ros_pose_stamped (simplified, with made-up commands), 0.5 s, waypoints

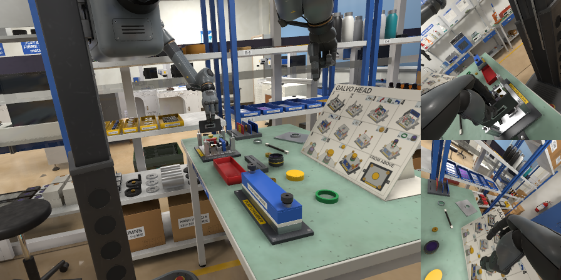R 537 -299 321, -1 -1 -100, 90 43 -1, 23, tips 17 19 124, 26 73 125, 6 44 75, -13 40 67. L 412 190 138, -2 -5 -100, 31 95 -6, 0, tips 17 -40 123, 24 -55 124, 6 -54 124, -14 -43 57. Base. Camera -133 -853 377, 44 85 -28, 87 -48 -8
right_pose: {position: {x: 0.5369, y: -0.2990, z: 0.3212}, orientation: {x: -0.534, y: -0.845, z: 0.005, w: 0.003}}
right_gripper: {position: 0.0228}
right_thumb: {thumb_x: 0.0166, thumb_y: 0.0190, thumb_z: 0.1238}
right_index: {index_x: 0.0259, index_y: 0.0731, index_z: 0.1250}
right_middle: {middle_x: 0.0056, middle_y: 0.0436, middle_z: 0.0750}
right_ring: {ring_x: -0.0131, ring_y: 0.0403, ring_z: 0.0667}
left_pose: {position: {x: 0.4119, y: 0.1899, z: 0.1378}, orientation: {x: -0.156, y: -0.987, z: 0.028, w: 0.005}}
left_gripper: {position: 0.0000}
left_thumb: {thumb_x: 0.0173, thumb_y: -0.0404, thumb_z: 0.1227}
left_index: {index_x: 0.0242, index_y: -0.0550, index_z: 0.1244}
left_middle: {middle_x: 0.0056, middle_y: -0.0542, middle_z: 0.1240}
left_ring: {ring_x: -0.0136, ring_y: -0.0430, ring_z: 0.0567}
base: {forward: 0.0000, left: 0.0000, turn_left: 0.000}

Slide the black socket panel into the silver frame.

right_pose: {position: {x: 0.5365, y: -0.2991, z: 0.3214}, orientation: {x: -0.534, y: -0.845, z: 0.005, w: 0.003}}
right_gripper: {position: 0.0226}
right_thumb: {thumb_x: 0.0166, thumb_y: 0.0189, thumb_z: 0.1237}
right_index: {index_x: 0.0261, index_y: 0.0729, index_z: 0.1250}
right_middle: {middle_x: 0.0056, middle_y: 0.0433, middle_z: 0.0743}
right_ring: {ring_x: -0.0132, ring_y: 0.0403, ring_z: 0.0668}
left_pose: {position: {x: 0.4114, y: 0.1908, z: 0.1349}, orientation: {x: -0.156, y: -0.987, z: 0.028, w: 0.005}}
left_thumb: {thumb_x: 0.0220, thumb_y: -0.0680, thumb_z: 0.1091}
left_index: {index_x: 0.0232, index_y: -0.0381, index_z: 0.1164}
left_middle: {middle_x: 0.0056, middle_y: -0.0410, middle_z: 0.1170}
left_ring: {ring_x: -0.0135, ring_y: -0.0431, ring_z: 0.0568}
base: {forward: 0.0001, left: 0.0000, turn_left: 0.000}
